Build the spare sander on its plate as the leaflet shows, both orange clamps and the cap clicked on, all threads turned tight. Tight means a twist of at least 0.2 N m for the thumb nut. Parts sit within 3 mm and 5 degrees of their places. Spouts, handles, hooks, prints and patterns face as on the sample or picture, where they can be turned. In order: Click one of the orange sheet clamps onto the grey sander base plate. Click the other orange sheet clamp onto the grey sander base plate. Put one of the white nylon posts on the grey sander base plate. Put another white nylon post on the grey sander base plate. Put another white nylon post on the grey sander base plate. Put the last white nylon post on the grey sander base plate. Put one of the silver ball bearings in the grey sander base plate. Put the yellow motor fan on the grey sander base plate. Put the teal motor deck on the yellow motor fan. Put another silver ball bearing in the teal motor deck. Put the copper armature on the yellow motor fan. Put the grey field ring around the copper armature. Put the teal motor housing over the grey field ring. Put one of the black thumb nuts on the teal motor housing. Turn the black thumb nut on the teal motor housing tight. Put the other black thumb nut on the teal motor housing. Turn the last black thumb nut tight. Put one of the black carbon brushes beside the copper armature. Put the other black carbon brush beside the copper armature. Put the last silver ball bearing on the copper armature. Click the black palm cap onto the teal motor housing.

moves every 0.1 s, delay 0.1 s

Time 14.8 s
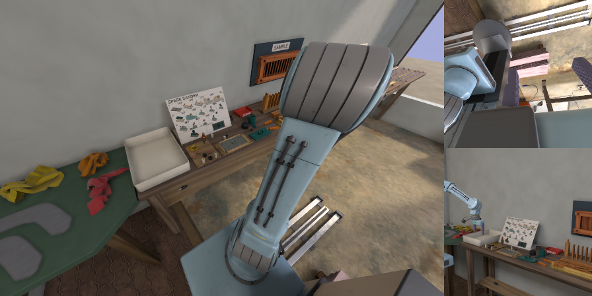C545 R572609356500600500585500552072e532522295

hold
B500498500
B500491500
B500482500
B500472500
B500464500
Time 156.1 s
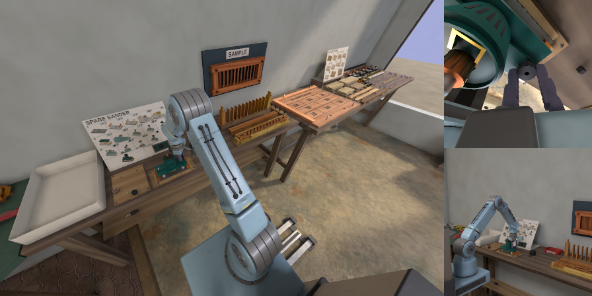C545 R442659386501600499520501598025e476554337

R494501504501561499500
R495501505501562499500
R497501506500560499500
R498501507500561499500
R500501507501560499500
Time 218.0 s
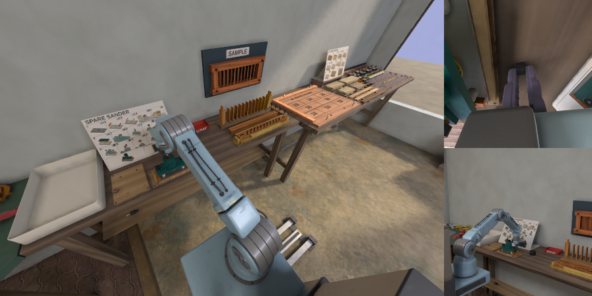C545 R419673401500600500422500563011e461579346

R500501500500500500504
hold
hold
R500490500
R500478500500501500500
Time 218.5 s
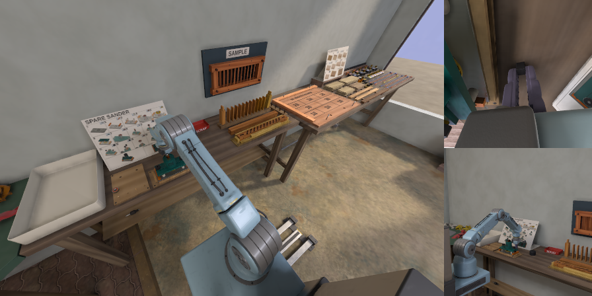C545 R419673401500600500422500563011e461579346

R501463498500505500500
R502453495500510499500
R504452490501518499500
R506456487502526498500e499471474
R506465485502530498500e496475473
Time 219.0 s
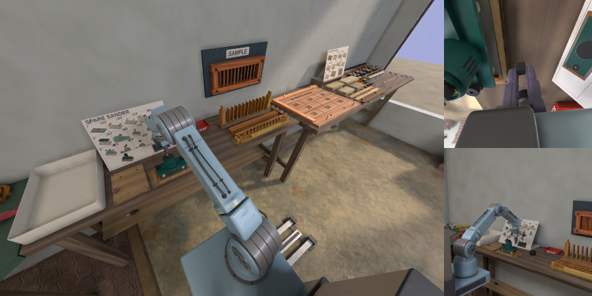C545 R420654399501600501433500574011e463567340

R506473484502532498500e495480475
R507481484502533498500
R507485483502534498500
R506488484503533498500
R506490484504533499500
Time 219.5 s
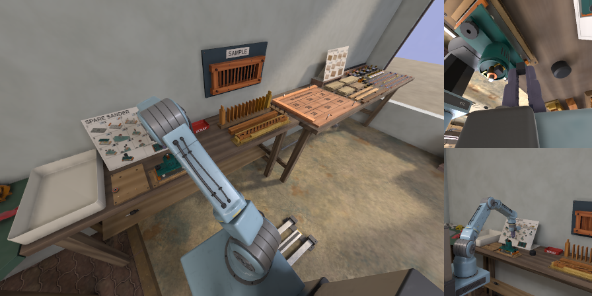C545 R424639390505600503487497599011e462556326

R507492484504533499500
R507493484504533499500
R507495484504533499500
R506497484504533500500e491496477
R507501484505534500500
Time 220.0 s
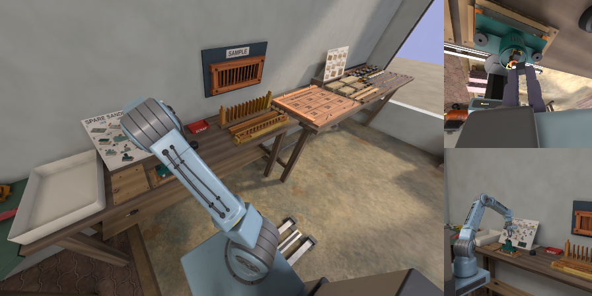C545 R427635382510599507548490587011e459551314

R506506485505531499500
R505512489503523499500
R503517493502514500500
R501512497501506500500
hold
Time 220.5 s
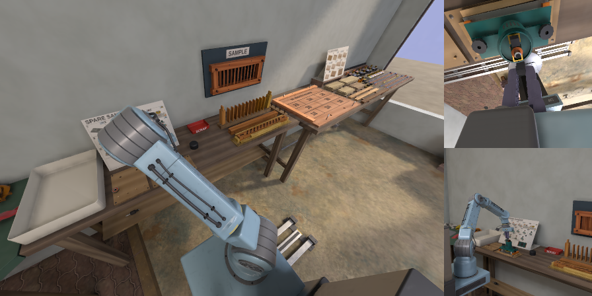C545 R430639375513599508583484554011e454551305

hold
hold
R500504501500502500500
R500508502499504499500
R499509502
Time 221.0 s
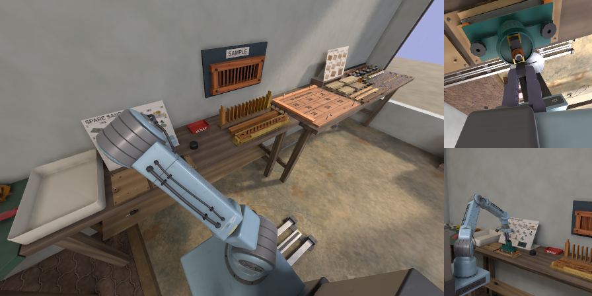C545 R430642375514599508584484551011e453552305

R499507502
R500505501
R500504500
R499503500
R498501499
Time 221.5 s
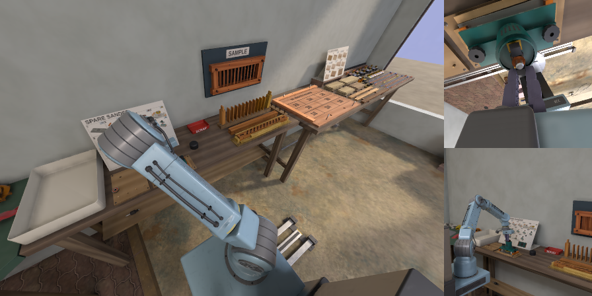C545 R430645375515599507585484550011e451554307

R498501499
R498501499500500501500
R499502500497500505500
R500502500495500509500
R501503501494500509500
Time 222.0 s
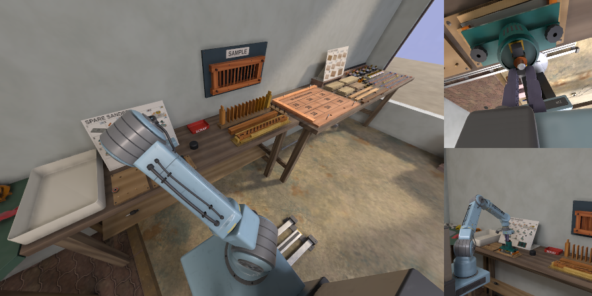C545 R429645375510599504586489550011e452554308

R501502501495500507500
R501502501497500504500
hold
hold
R500501500500500500510
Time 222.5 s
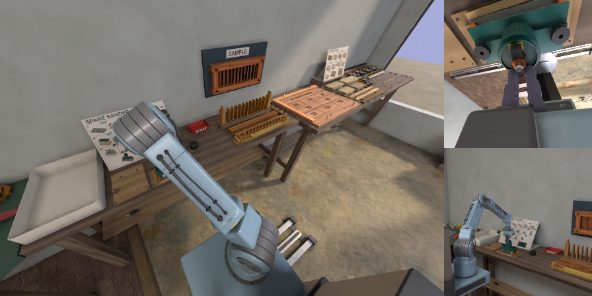C545 R430645375501600499586500551011e457552312

R499500500
hold
R500500500
hold
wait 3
R500490500
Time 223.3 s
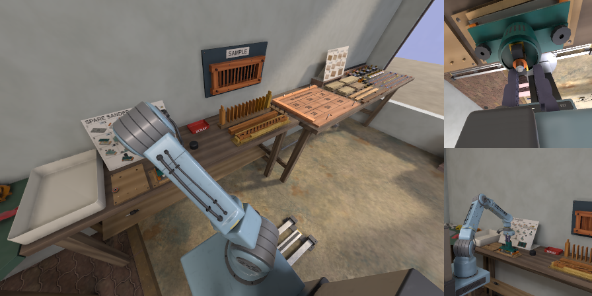C545 R429646375501600499586500551021e457552312

R497480498
R486474493
R473477487500500500518
R462493482e485507485
R457510479e477516487
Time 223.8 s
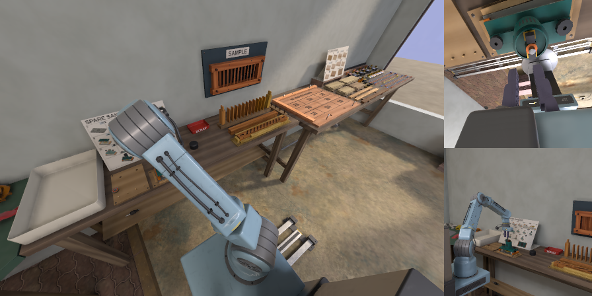C545 R423636372501600499586500551021e458549308

R455521478500499500500e475521490
R454523478
R455523479
R456523479500499501500
R455522478
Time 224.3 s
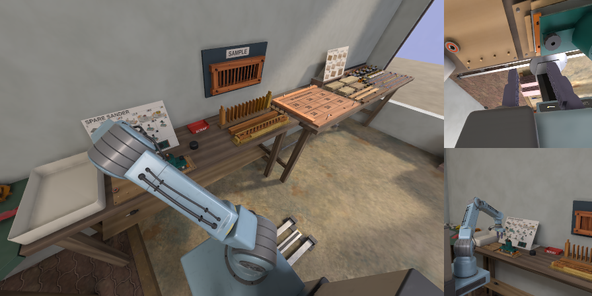C545 R399645361501600499586500551039e444561303

R455522478
R456523479501499500500
R456523479
R456522479
R458522480
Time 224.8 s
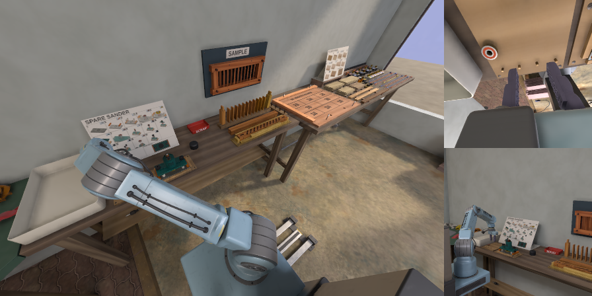C545 R375657350501600500585499553039e432578300

R471521486500499501500
R484518492
R494510498
hold
R500500500
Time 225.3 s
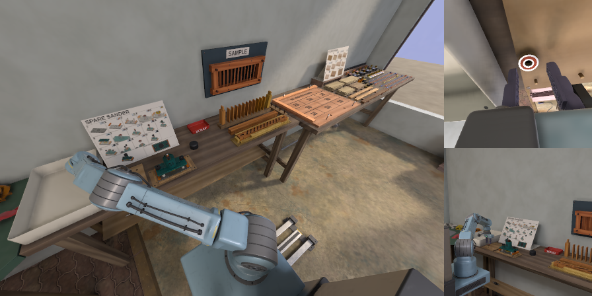C545 R361667343500600500584500554039e427594301

hold
R500501500
R500503500
R500506500
R500508501
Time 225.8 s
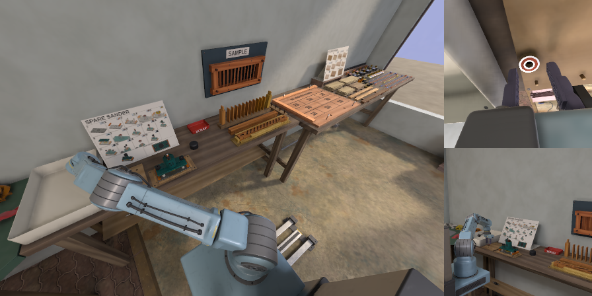C545 R361668343500600500584500554039e426594301

R501508501500500500461
hold
R501501501
hold
hold
